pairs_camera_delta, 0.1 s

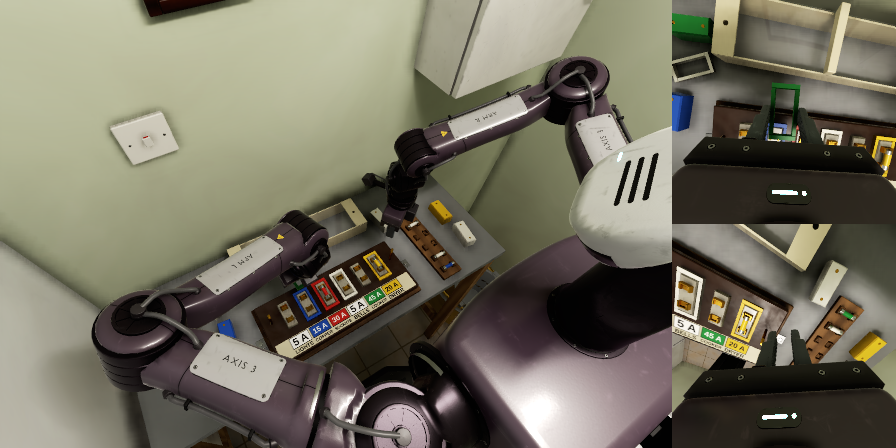R 149 13 926, -2 57 82, 44 -73 52, 20. L -98 121 874, -22 29 93, 83 -45 33, 39. Base. Camera 1734, 2 -57 -82

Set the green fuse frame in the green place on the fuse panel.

R: position x=+11 y=-12 z=+17 rotation rx=+0.6 ry=-5.5 rz=-7.8 | L: position x=+52 y=-4 z=+6 rotation rx=-0.1 ry=+0.6 rz=+0.8 grip=-5 | base forward=+0 left=+0 turn_left=+0.0
